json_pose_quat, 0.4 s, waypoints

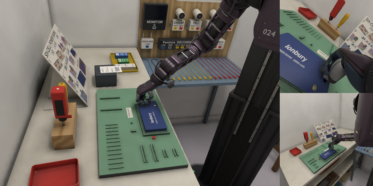R 301 -362 48, 4 5 -100, 82 -58 1, 0, tips 14 32 91, 16 43 92, 6 37 63, -8 34 55, -18 33 50. Base. Camera 871 126 603, -62 -56 -55, -70 71 7
{"arm": {"position": [0.301, -0.362, 0.048], "rotation": [0.012, -0.888, -0.459, -0.030], "gripper": 0.000, "thumb": [0.014, 0.032, 0.091], "index": [0.016, 0.043, 0.092], "middle": [0.006, 0.037, 0.063], "ring": [-0.008, 0.034, 0.055], "little": [-0.018, 0.033, 0.050]}, "base": [0.000, 0.000, 0.000]}

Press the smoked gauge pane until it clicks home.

{"arm": {"position": [0.300, -0.361, 0.031], "thumb": [0.015, 0.040, 0.086], "index": [0.017, 0.035, 0.087], "middle": [0.006, 0.037, 0.060], "ring": [-0.008, 0.034, 0.053], "little": [-0.017, 0.033, 0.048]}}
